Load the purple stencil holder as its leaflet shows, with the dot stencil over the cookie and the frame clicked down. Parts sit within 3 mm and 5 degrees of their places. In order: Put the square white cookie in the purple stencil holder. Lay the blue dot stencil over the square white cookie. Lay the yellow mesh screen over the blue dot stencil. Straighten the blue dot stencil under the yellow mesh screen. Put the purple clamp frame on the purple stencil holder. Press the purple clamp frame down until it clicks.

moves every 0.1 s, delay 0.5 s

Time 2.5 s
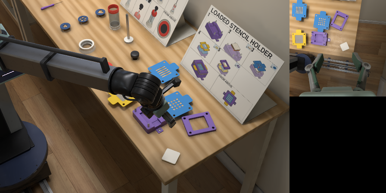C548 R511768469523591533569509428080e477721462

R505540487513491486500
R505537488511493486497
R504529490509495489500
R502521493506497492500
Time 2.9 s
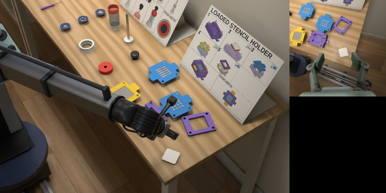C548 R513781464528581552581510442075e476737448

R501513496504498495500
R501507498
R501504499
hold
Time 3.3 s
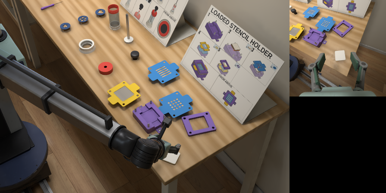C548 R514794460533567567588504452072e476756437

hold
hold
R502512506
R505525513500499500500
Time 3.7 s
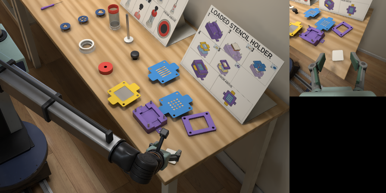C548 R515800458536560572589500455072e475765432

R508538520
R510543523
R508540520
R506532515
R504525510
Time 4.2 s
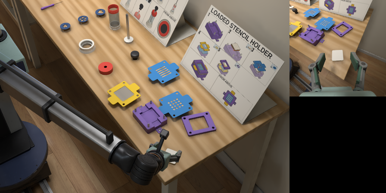C548 R515801458536560572589500455072e475766432

R503519508
R502513505
hold
hold
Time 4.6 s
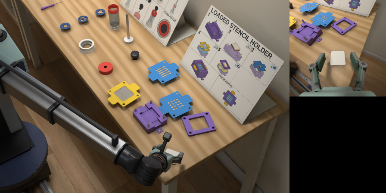C548 R518814465535560572590500456072e478777438

R500501500500500500480
hold
hold
hold
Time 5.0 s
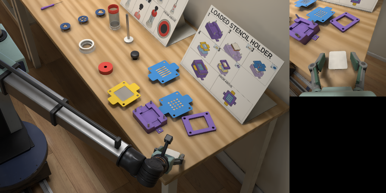C548 R519821468535560572590500456072e479784441

hold
hold
R500486500
R499471501
